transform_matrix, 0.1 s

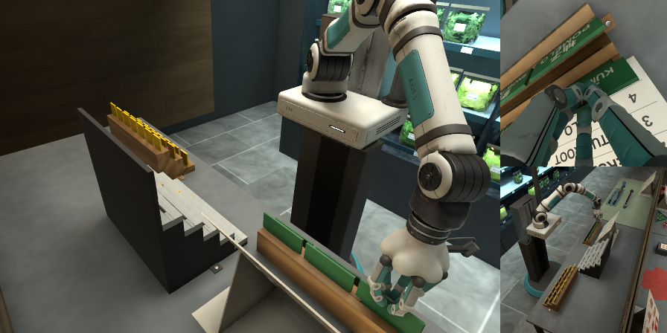R 486 495 121, 14 0 -99, 99 0 14, 15, tips 0 -9 149, 10 -3 152, 10 16 148, -11 16 147, -10 -3 151. Base. Camera 925 573 627, -58 -61 -55, -74 68 3
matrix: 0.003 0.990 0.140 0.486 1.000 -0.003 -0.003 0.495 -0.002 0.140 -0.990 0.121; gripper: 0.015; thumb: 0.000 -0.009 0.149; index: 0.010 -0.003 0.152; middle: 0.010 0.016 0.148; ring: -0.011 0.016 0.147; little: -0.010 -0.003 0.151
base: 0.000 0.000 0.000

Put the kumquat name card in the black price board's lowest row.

matrix: 0.004 0.990 0.140 0.483 1.000 -0.003 -0.003 0.494 -0.003 0.140 -0.990 0.139; gripper: 0.000; thumb: 0.000 -0.004 0.145; index: 0.000 0.000 0.144; middle: 0.006 0.008 0.144; ring: -0.007 0.009 0.144; little: -0.003 -0.001 0.143
